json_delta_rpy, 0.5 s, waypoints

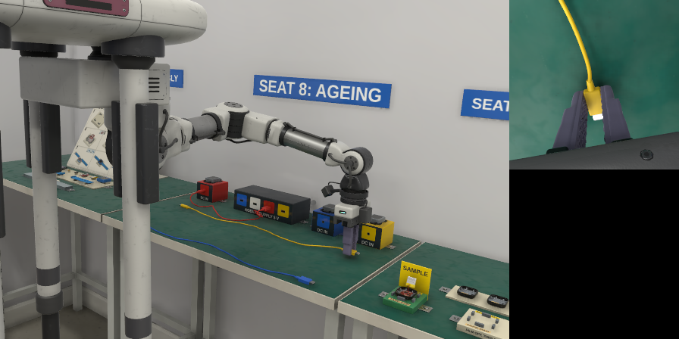R 664 -302 24, 0 -2 -100, 100 4 0, 16. Base. Camera -433 -840 466, 77 60 -21, 62 -78 5

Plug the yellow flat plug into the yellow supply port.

{"arm": {"position": {"x": 1.0, "y": 17.8, "z": 77.9}, "rotation": {"roll": 0.0, "pitch": 0.3, "yaw": 18.8}, "grip": 0.00}}
